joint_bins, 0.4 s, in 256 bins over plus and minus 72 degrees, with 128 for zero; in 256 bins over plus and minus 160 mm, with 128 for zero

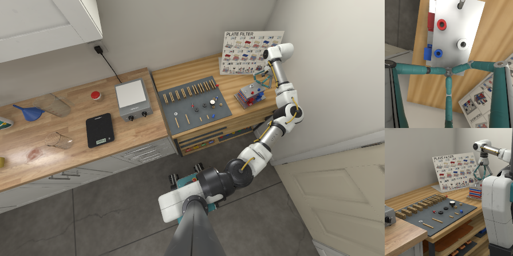R joints 85 72 -73 61 83 -97 2, 516 -733 94, 0 0 -100, 97 -23 0, 16, tips 0 -14 166, 13 7 167, -13 7 167. Torso joints 334. Base. Camera 71 -33 973, 34 -13 -93, -36 -93 -1

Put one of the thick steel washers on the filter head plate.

126 128 128 128 128 130 128 2 128 128 128 128 128 128 128 128 128 128 128 128 128
